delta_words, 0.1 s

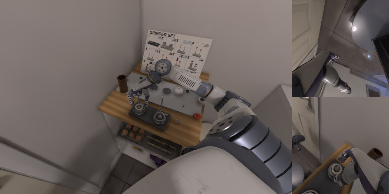R -36 477 401, -5 94 -33, -99 -1 14, 51, tips 14 14 125, 23 80 125, 6 80 125, -10 40 65, -21 39 59. L -213 830 -156, 57 21 -80, 48 -87 12, 96, tips 15 12 123, 21 -106 124, 4 -106 125, -13 -107 122, -28 -104 102. Base. Head -37 47. Camera 1413, 0 73 68, 100 0 0

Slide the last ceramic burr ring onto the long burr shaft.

R up 44 tipaway 0 open 1t500499500i500501500m500500500r500500501l500500501 L right 0 B500500500
